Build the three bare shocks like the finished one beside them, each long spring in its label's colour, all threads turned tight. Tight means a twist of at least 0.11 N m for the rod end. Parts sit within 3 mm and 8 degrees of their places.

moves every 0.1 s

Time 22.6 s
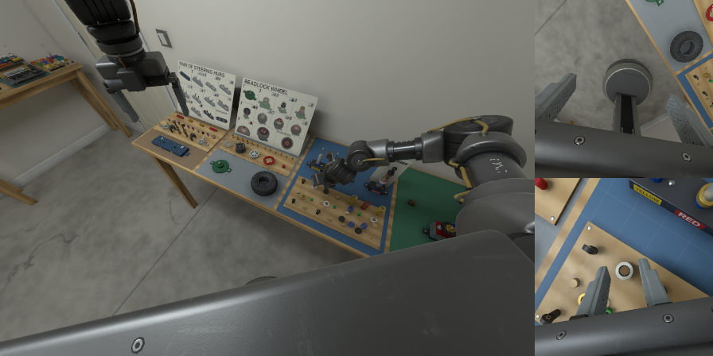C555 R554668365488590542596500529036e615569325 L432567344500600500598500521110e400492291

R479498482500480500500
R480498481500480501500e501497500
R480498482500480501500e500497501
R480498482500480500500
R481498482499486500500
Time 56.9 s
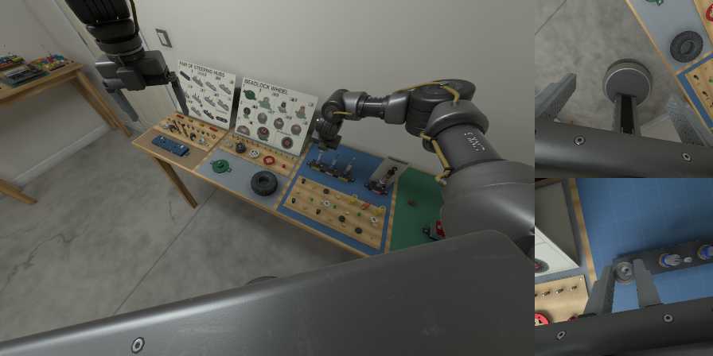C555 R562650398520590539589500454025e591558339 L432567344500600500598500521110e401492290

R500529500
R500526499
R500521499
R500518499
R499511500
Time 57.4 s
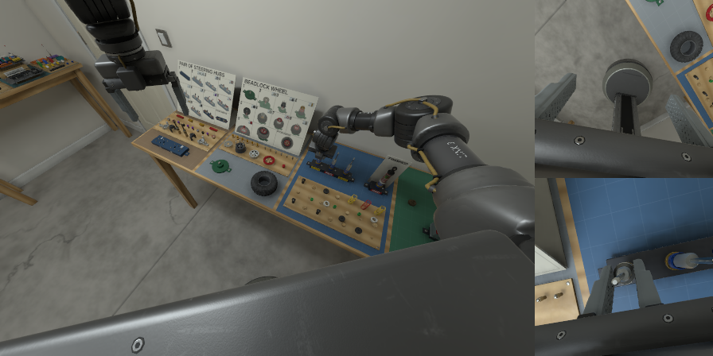C555 R562663398520590539589500454025e589566338 L432567344500600500598500521110e400492291

hold
hold
hold
R500499499500500500512
hold
hold
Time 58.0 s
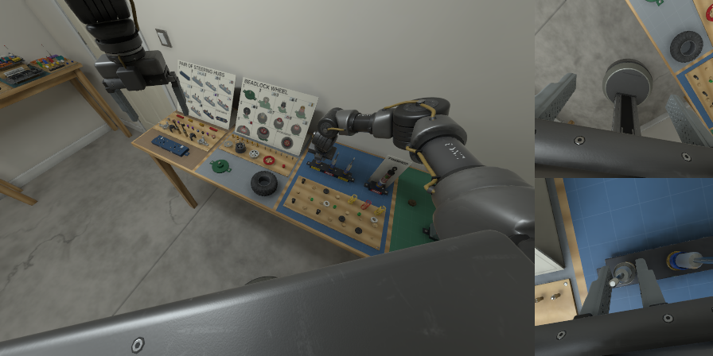C555 R562664398520590539589500454036e588567338 L432567344500600500598500521110e400492290

hold
R498499496
R493497485
R489495477500497500500
R489495476500490500500
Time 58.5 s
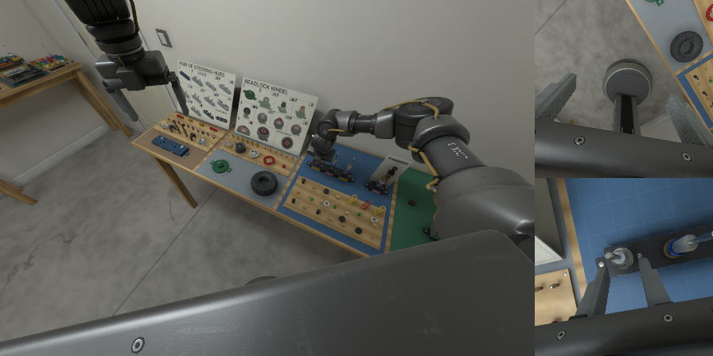C555 R560663394520590539589500454037e590566338 L432567344500600500598500521110e400492290

R493497477500484500500e518490495
R496499478500481500500e521491493
R498500478499481500500e525493491
R501502478499481500500
R502501478500481500500
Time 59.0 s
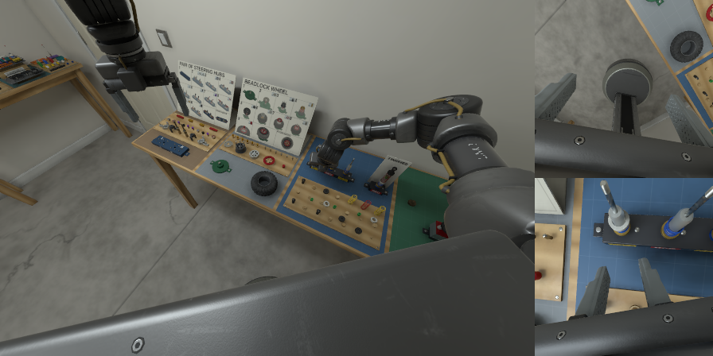C555 R558662383508590543598500481037e601563334 L432567344500600500598500521110e400492291

R502502478500481500500
R502502478500481501500
R502502478500481501500
R503502478500480500500
R503502478500480500500
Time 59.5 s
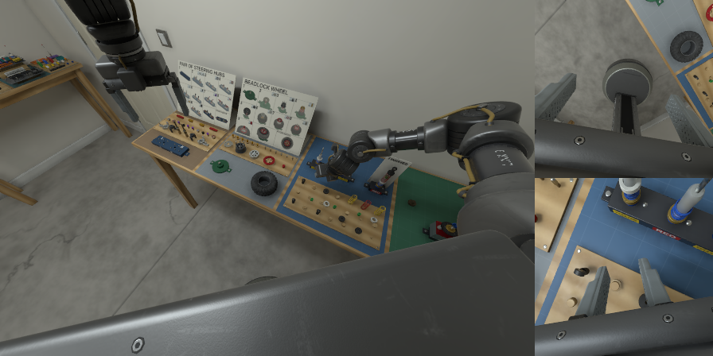C555 R559663370491590543598500520037e615563327 L432567344500600500598500521110e400492291

R503502478500481500500
R503503477500481500500
R502502478500481500500
R502502477500481500500
R503502477500481501500e515497486
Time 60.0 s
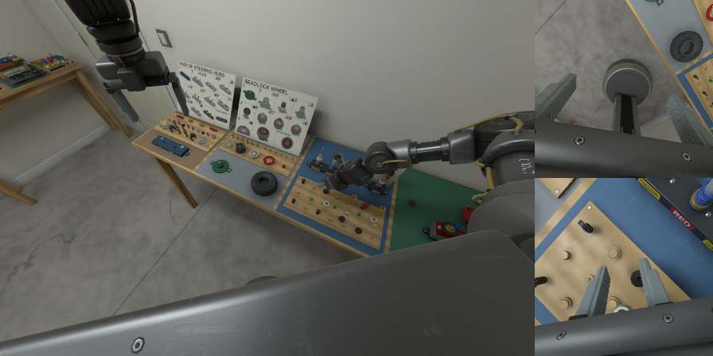C555 R560664360479590538587500548037e625563319 L432567344500600500598500521110e400492291

R503503477499480501500e514499486
R503502477500480500500e515502484
R503502477500481500500e515504483
R504502476500483500500
R504502478500490500500
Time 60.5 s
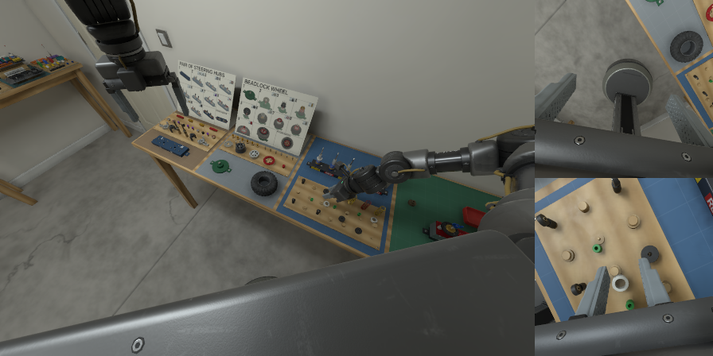C555 R562666347466590528564500577037e632563311 L432567344500600500598500521110e400492291

R503502481500495500500
R502501489
hold
hold
hold
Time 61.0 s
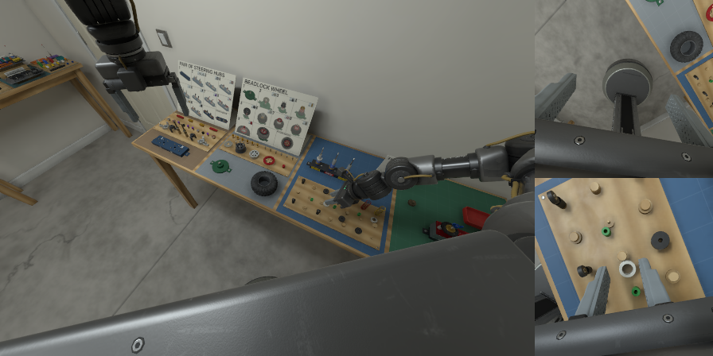C555 R563666342465590527560500580037e634563308 L432567344500600500598500521110e400492291

R499514501
R499527502
R499529501
R499522501
R500513500
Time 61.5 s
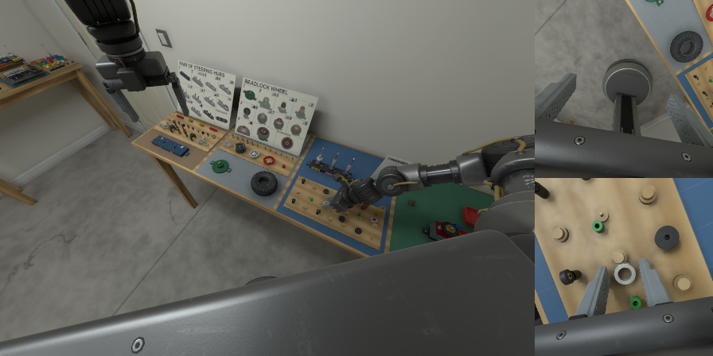C555 R563676342465590526560500580037e631570310 L432567344500600500598500521110e400492290

hold
hold
hold
R500500500500500500483
hold
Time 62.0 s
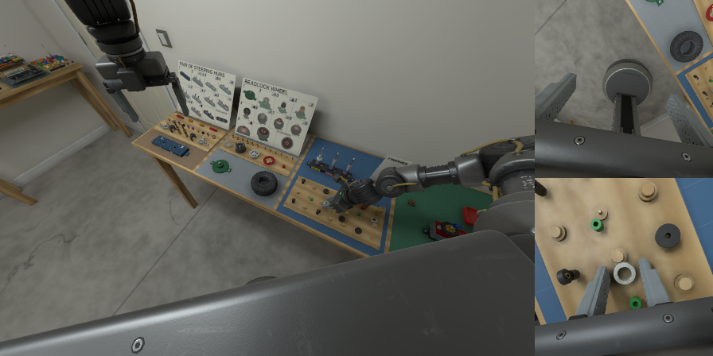C555 R563678342465590526561500580037e631570311 L432567344500600500598500521110e400492291

hold
hold
hold
hold
R500497500
R501487502500501500490
